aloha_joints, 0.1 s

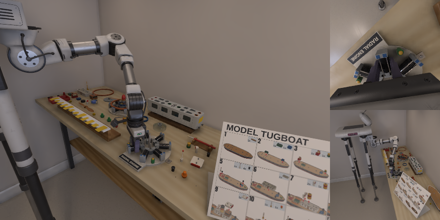R joints 10 102 119 115 92 58 -96, 454 -374 35, 1 -2 -100, 44 90 -1, 27. Torso joints 669. Base. Camera 40 -805 501, 75 52 -41, 60 -80 8
[0.173, 1.776, 2.083, 2.002, 1.604, 1.013, -1.679, 0.24, 0.669, 0.000, 0.000, 0.000]

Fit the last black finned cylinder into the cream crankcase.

[0.178, 1.766, 2.093, 1.997, 1.617, 1.007, -1.684, 0.16, 0.669, 0.000, 0.000, 0.000]
